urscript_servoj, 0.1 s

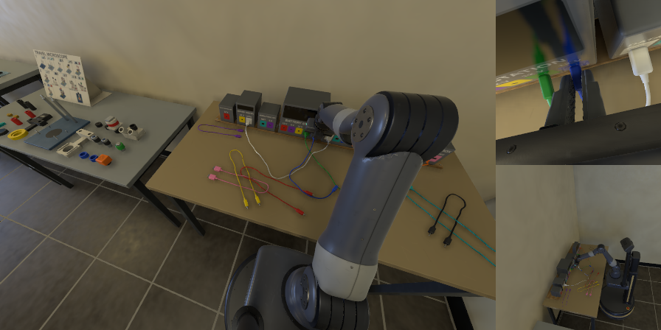R joints -7 40 76 -6 35 11, 667 60 62, 49 -1 -87, 0 -100 1, 11. Torso joints 414. Base. Camera 13 177 593, 58 19 -79, 31 -95 0
servoj([-0.1200, 0.6922, 1.3239, -0.1108, 0.6133, 0.1938])
rq_move(230)
set_torso([0.414])
set_base([0.000, 0.000, 0.0000])

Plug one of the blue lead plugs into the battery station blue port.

servoj([-0.1191, 0.6931, 1.3218, -0.1106, 0.6156, 0.1923])
rq_move(207)
set_base([0.000, 0.000, -0.0001])
